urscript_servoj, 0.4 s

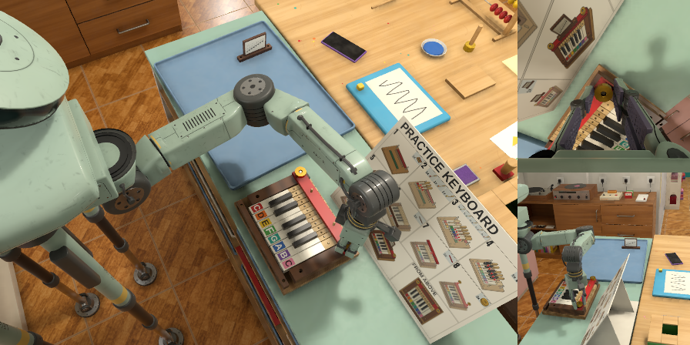R joints -10 96 79 94 -97 -101 148, 646 -321 82, 0 1 -100, -81 -59 0, 33. Torso joints 531. Base. Camera 293 -545 1012, 23 45 -86, 89 -46 0
servoj([-0.1710, 1.6821, 1.3737, 1.6426, -1.6975, -1.7640, 2.5869])
rq_move(186)
set_torso([0.531])
set_base([0.000, 0.000, 0.0000])

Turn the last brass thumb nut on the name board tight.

servoj([-0.1782, 1.7186, 1.4066, 1.6428, -1.7303, -1.7262, 1.7672])
rq_move(163)
set_base([0.000, 0.000, 0.0001])
